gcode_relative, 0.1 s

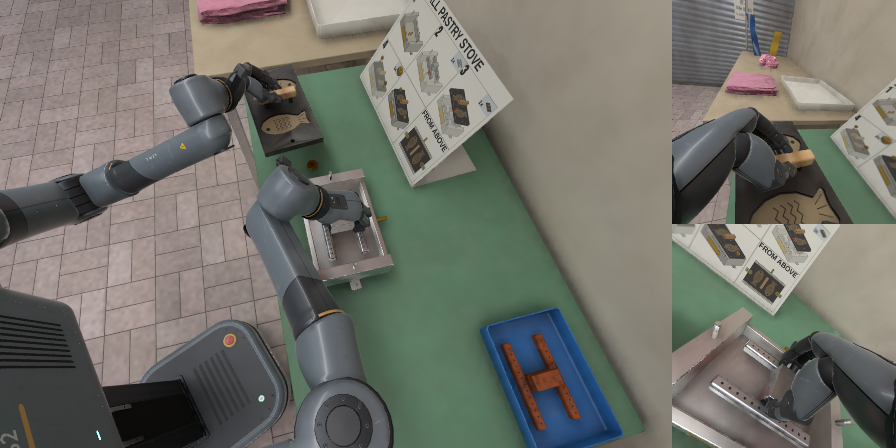R 600 59 68, -1 0 -100, 93 -38 -1, 50, tips 18 15 124, 27 81 125, 6 81 125, -15 74 121. L 634 371 173, 68 -21 -70, -29 -96 0, 11, tips 17 -33 123, 25 -61 124, 6 -61 124, -13 -54 120. Base. Camera 406 -178 723, 25 33 -91, 81 -58 1

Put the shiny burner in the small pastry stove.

T1 G91 G1 X0.0 Y0.1 Z-3.4 A0.0 B0.0 C0.0 S35.1
T2 G91 G1 X0.0 Y0.0 Z0.0 A0.0 B0.0 C0.0 S0.0
